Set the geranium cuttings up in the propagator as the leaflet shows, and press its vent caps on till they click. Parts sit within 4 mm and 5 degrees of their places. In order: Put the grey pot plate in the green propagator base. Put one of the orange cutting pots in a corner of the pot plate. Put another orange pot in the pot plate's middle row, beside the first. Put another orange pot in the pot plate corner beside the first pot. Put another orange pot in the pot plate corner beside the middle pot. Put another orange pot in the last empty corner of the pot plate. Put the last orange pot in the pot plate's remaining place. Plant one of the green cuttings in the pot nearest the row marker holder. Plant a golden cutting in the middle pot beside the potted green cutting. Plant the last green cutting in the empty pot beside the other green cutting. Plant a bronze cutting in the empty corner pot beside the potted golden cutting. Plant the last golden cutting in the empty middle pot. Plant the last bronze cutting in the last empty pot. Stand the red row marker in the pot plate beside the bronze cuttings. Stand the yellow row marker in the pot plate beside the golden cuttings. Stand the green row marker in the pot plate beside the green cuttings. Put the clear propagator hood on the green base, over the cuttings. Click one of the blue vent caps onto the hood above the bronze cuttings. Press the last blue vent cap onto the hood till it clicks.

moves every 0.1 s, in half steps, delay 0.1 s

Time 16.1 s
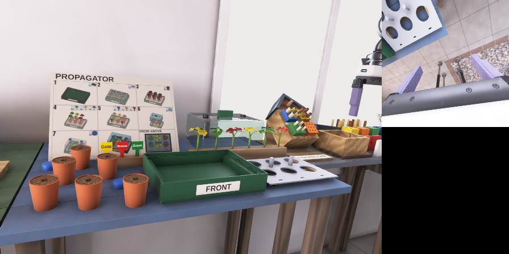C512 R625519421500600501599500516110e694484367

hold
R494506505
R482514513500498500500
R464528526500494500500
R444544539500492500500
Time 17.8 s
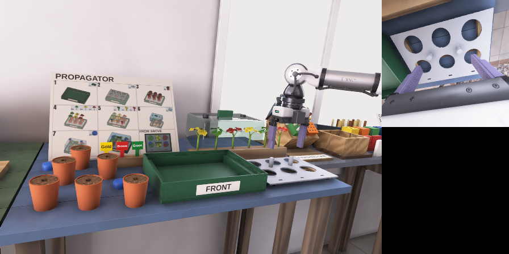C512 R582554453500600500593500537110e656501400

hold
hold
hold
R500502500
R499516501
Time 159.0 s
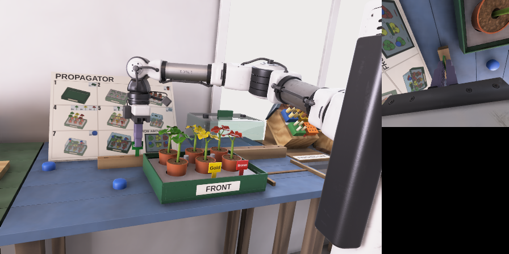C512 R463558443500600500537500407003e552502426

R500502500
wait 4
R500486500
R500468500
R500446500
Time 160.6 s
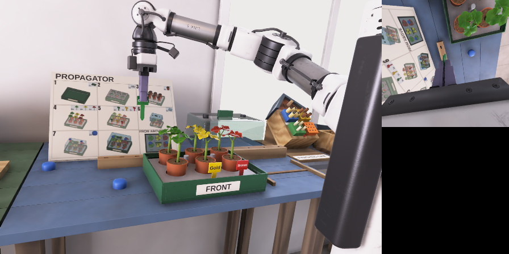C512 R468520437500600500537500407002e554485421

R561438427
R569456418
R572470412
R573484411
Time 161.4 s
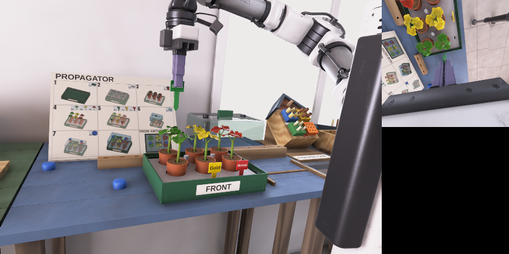C512 R496512402500600501537501407002e581477421

R535596455
R519608473
R509610486
R503600495
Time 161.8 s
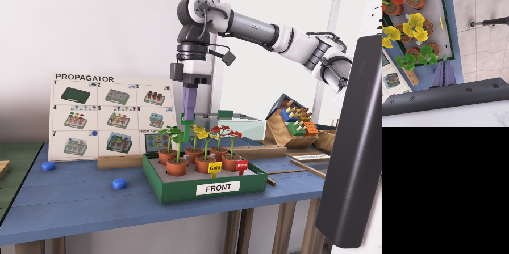C512 R500529396500600500537500407002e585484423

R501584499
R499560499
R500542500
R500522500
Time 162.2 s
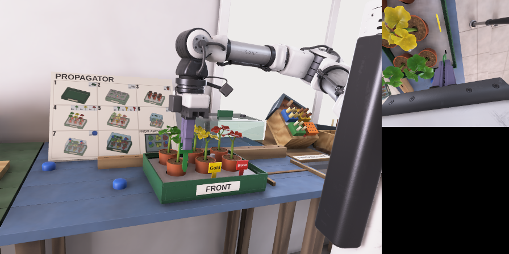C512 R501545396500600500537500407002e586491426

R500508500
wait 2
R500500500
R497502500
R497506500
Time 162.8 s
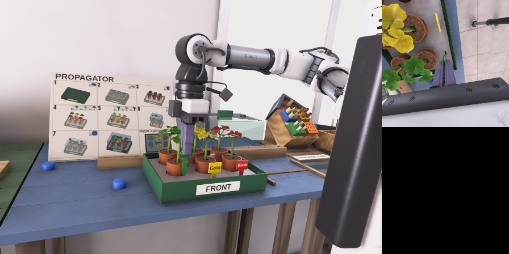C512 R501547396500600500537500407002e586492426

R499508499
R499512499
R500512500
R500512500
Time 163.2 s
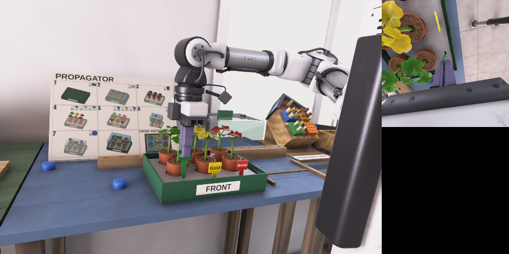C512 R500549396500600500537500407002e586493427

R500512500
R500512500
R500512500
R500512500
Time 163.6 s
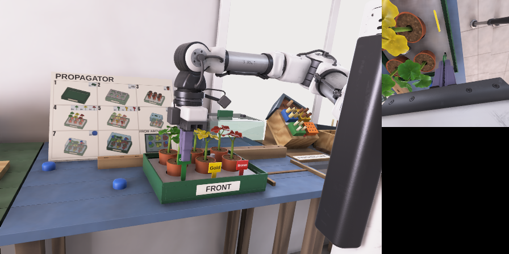C512 R500551396500600500537500407002e585494427

R500512500
R500512500
R499512499
R499514499
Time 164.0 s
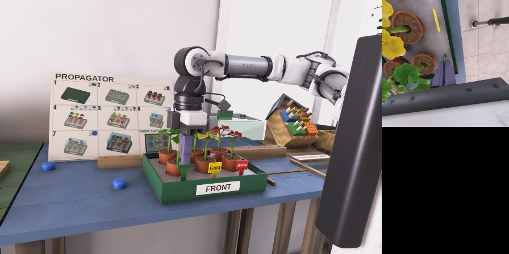C512 R500553396500600500537500407002e585495427

R499514499
R500512500
R500512500
R500510500
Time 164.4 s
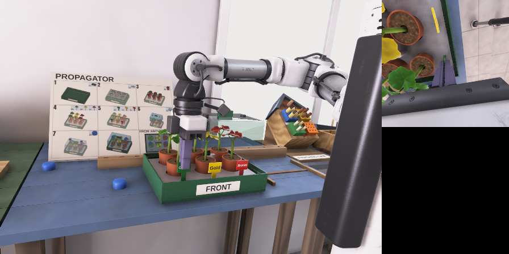C512 R500556396500600500537500407002e585496428

hold
hold
hold
R500500500500500500511
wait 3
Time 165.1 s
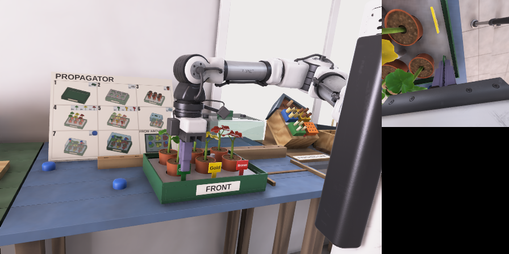C512 R500557396500600500537500407004e585496428

hold
hold
R500490500
R500474500
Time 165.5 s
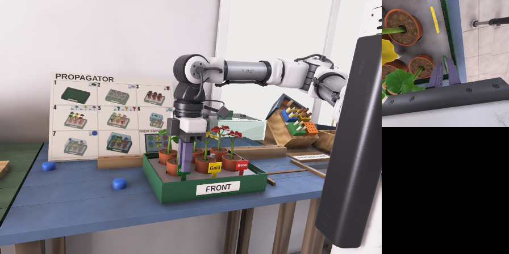C512 R500557396500600500537500407013e585496428

R500450503
R501424501
R503404503500500500527
R502394506
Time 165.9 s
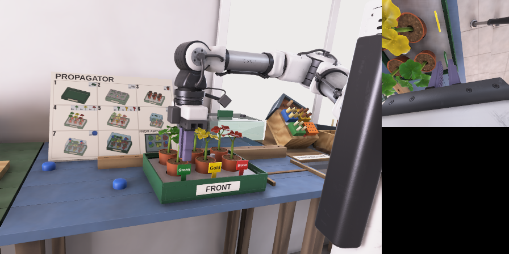C512 R500548396500600500537500407013e586492426

R506390516
R514390528e514466485
R526398547e523476487
R537414569
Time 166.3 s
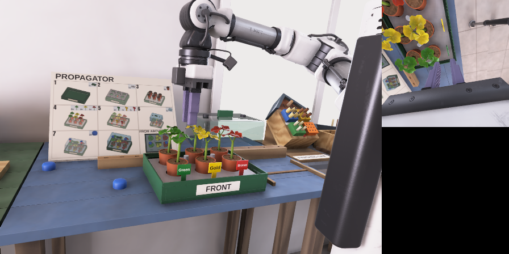C512 R502526399500600500537500407030e588484423

R546438588
R552462598
R555484604
R557502607e552510489
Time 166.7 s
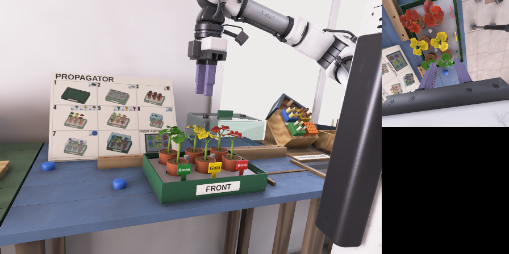C512 R510512415500600500537500407040e596483421

R557512607e549498483
R557512607e543502486
R556512605
R557514607
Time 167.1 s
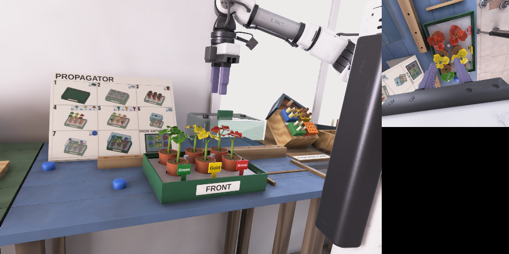C512 R522513436500600500537500407040e606485419

R557516607e520496490
R557514607e513490491
R557512607e501496499
R555514607
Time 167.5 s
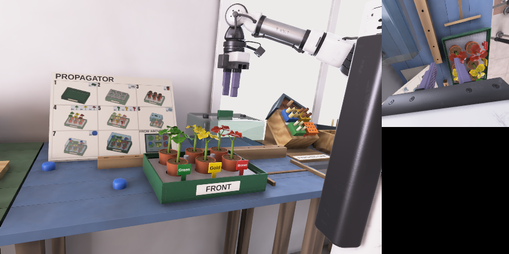C512 R534515457500600500537500407040e610486418

R555516607
R555516607
R551528599
R543550585500500500500
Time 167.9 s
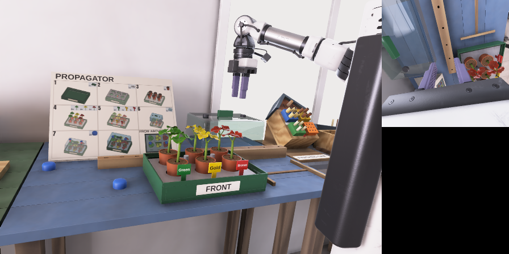C512 R546518479500600500537500407040e608488420

R530564561
R515558532
R502540511
R499518501
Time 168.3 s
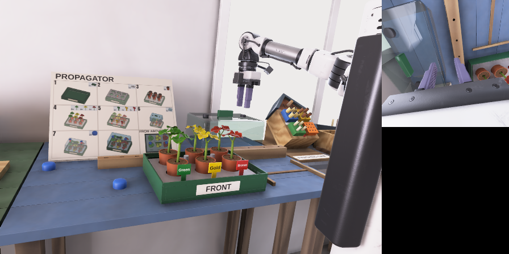C512 R553528492500600499537499407040e605494423

hold
hold
hold
B508502500
B523505500
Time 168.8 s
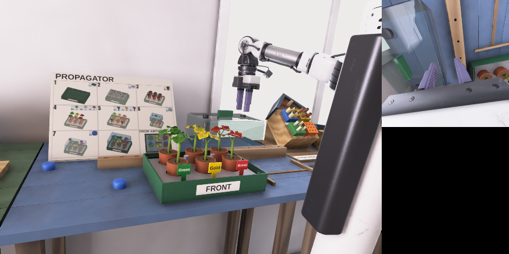C512 R553531492500600500537500407040e606495423

B540509501
B552512501
B557513501
B554512500
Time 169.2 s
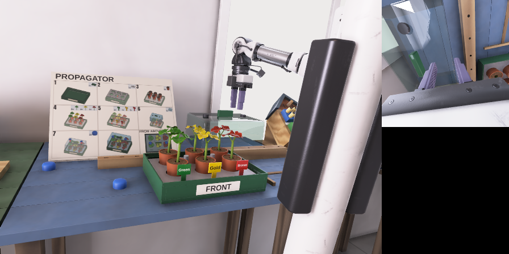C512 R547531504500600500537500407040e601495435

B544510500
B529506500
B513503500
hold
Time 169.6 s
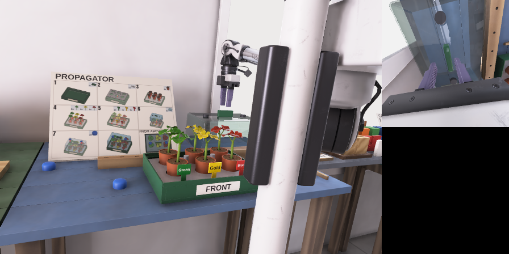C512 R540531522500600499537499407040e594495453

hold
hold
hold
hold
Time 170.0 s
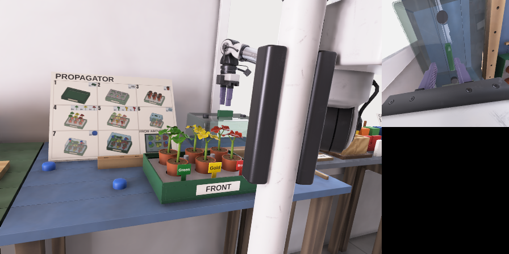C512 R540531522500600500537500407040e594495453

R500500500
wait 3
R500500497
R503506489500502500500
R507514481
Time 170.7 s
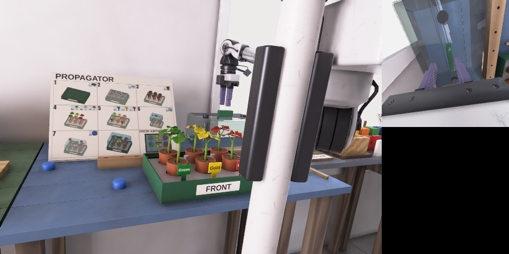C512 R540531522500600500537500407040e594495453

R505532482500502500500
R503546489
R502550496
R501540499500500500460
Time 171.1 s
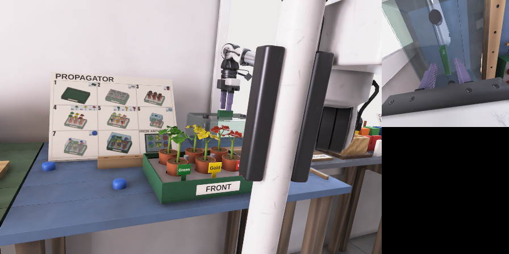C512 R541536519500600500536500407040e598498452

R500522500
hold
hold
hold
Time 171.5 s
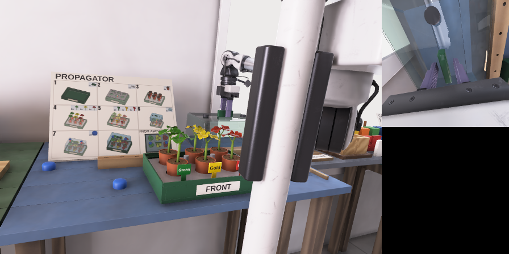C512 R541542519500600500536500407027e599501452

hold
hold
hold
hold
R500484500
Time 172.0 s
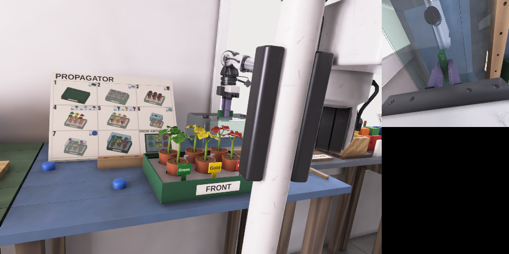C512 R541542519500600500536500407014e600501452

R500462500500500500500
R500426497
R499398490
R499384477
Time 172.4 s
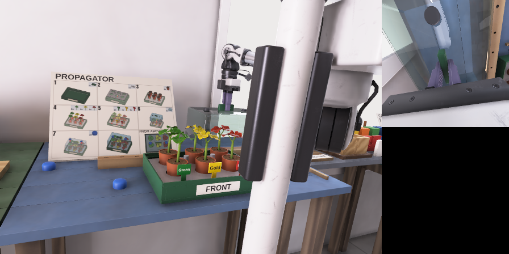C512 R541533519500600500536500407014e599497452

R498388462
R499400442
R499412423
R497428406
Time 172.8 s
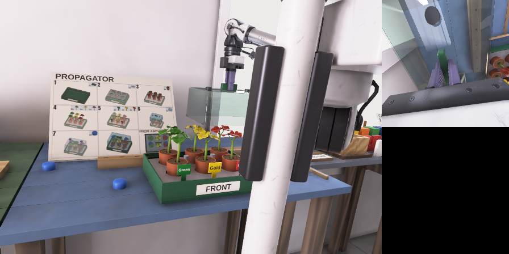C512 R540511510500600501536501407014e598486449

R495442395
R494458388
R491468385
R486474384
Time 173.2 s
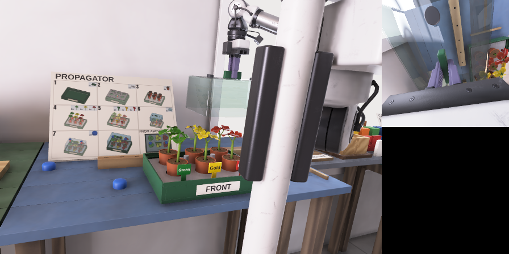C512 R539501489500600501536501407014e606479441

R480474384
R471474386
R464474387
R454474391
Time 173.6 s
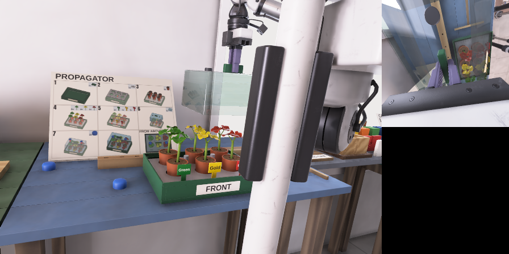C512 R534496466500600501536500407014e611475435

R450474395
R444476397
R441478397e458480513
R438482397e449488524
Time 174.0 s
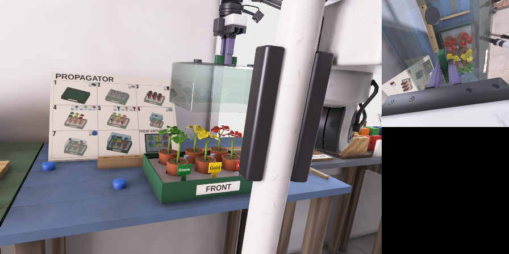C512 R524492445500600500536500407014e608468432

R441496403499498501500e443500535
R451532415e455512534
R466568434e463540546
R482584462e483548542
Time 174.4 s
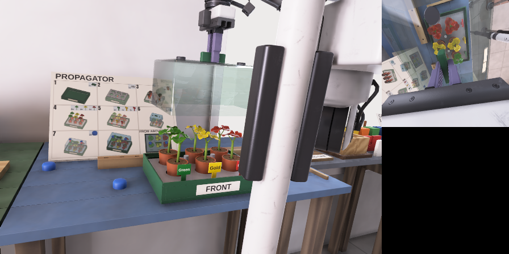C512 R514494426500600500536500407014e598467438

R493584483e497544530
R499578490
R502576493
R503576495
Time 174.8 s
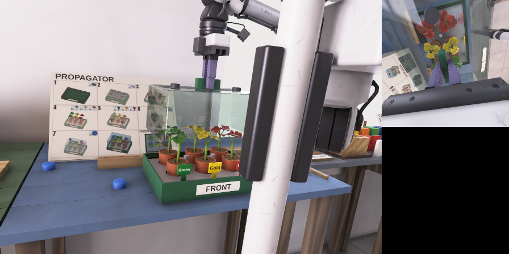C512 R512511423500600500537500407014e597476444

R503574495
R500558494
R500540497
R500520497
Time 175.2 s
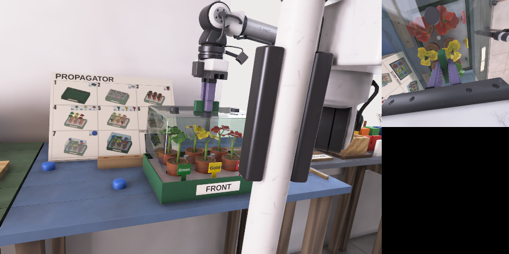C512 R512525422500600500536500407014e599481446

hold
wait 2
R501498499
R503500497
R503504497
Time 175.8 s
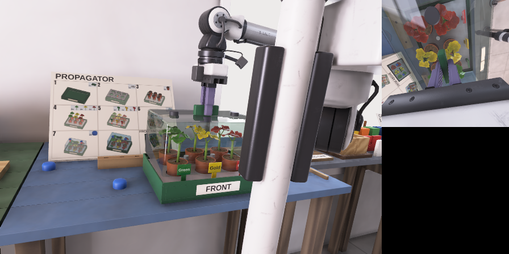C512 R513527422500600500537500407014e599482446

R501506499
R500508500
R500510500
R500510500
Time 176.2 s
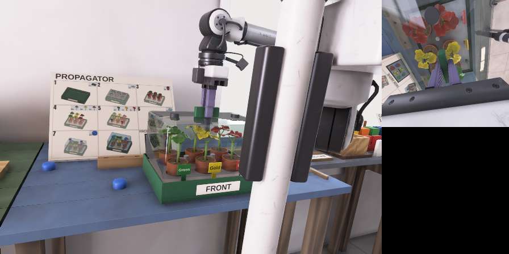C512 R513528421500600500537500407014e599483446

R500510500
R500510500
R500510500
R500508500
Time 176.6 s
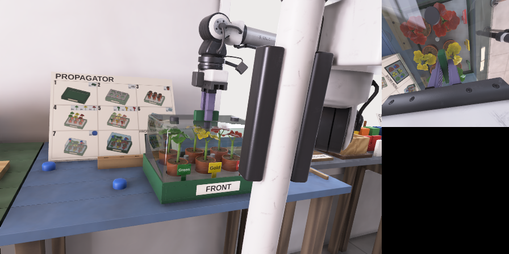C512 R513531421500600500536500407014e600484447

hold
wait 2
R500502500500500500516
hold
hold
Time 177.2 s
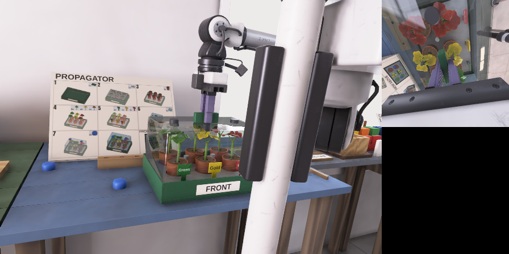C512 R513532421500600500536500407014e599484447

hold
hold
hold
R500490500
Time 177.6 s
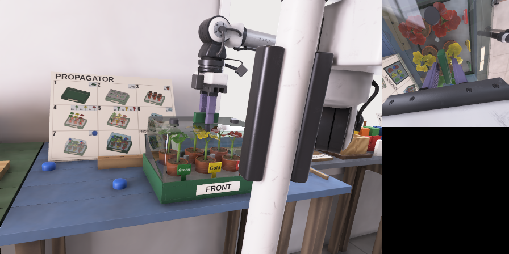C512 R513532421500600500536500407030e599484447

R500474500
R497450500500498500526
R493424498500494500500
R471420491500490500500
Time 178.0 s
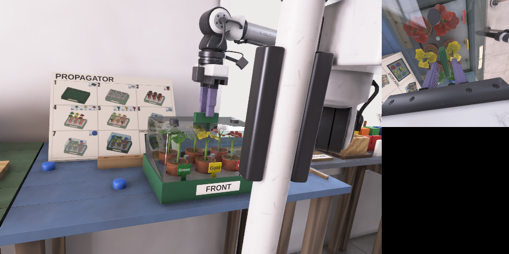C512 R512523421500600500538500408031e598481446

R440438481500486500500
R412474471500486500500e389486529
R400508466499488499500e375502534
R397532466499488499500e368522535
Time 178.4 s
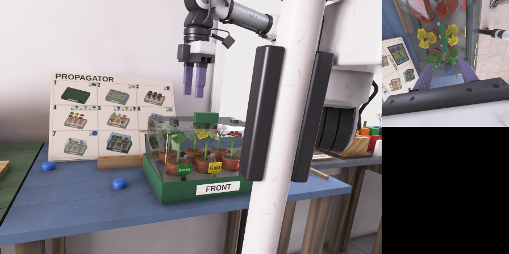C512 R500515417500600500545500411056e586476448

R397542466500488500500e372528525
R402550464501488501500e382528514
R406558466501488501500
R412568471501488501500
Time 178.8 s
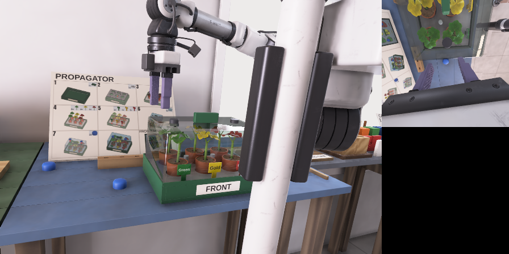C512 R480524410501600500552500415056e560481453

R421578474500488500500
R433590476499488501500
R445600480499486501500
R460606485500486503500
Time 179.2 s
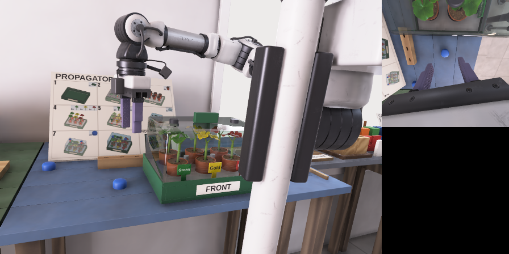C512 R464540405501600500559499420056e542485453

R474608491500488503500
R486594494500490503500
R495568497
R499538499500496500500
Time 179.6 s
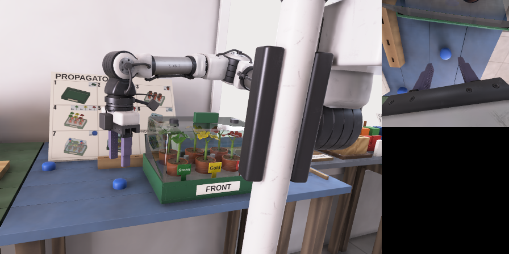C512 R459559403500600500566500425056e535495454

R500516500
hold
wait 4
R500500503
hold
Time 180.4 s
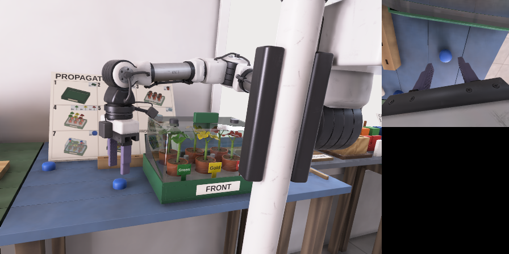C512 R459563403500600500567500425056e534498454

hold
hold
R501510499
R503522500
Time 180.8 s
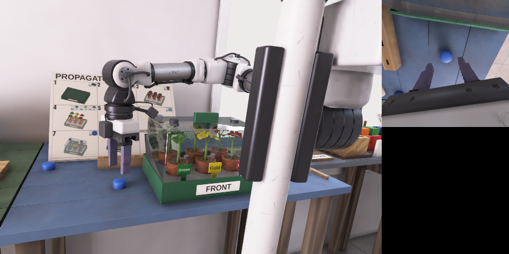C512 R459563404500600500567500425056e534498454

R504538499
R504548499
R501544499
R500532500500500500460
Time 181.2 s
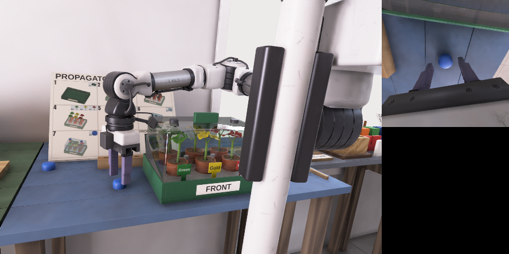C512 R460572404501600500567500425056e534502455

R500518500500500500460
R500510500500500500460
R500502500501500501460
R500500500501500501466
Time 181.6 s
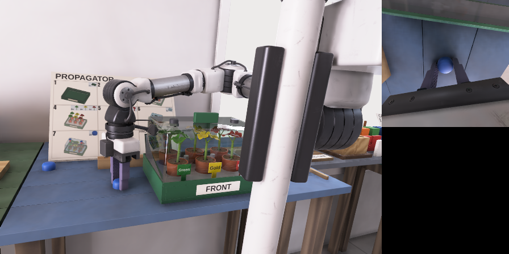C512 R460574404501600500566500425034e533503455

hold
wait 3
R500484500
R501466501
R503434503
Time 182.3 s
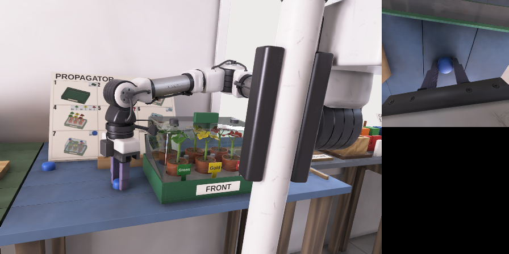C512 R460573404500600501566500425033e533502455

R507412505
R514394506
R521392508
R529392512
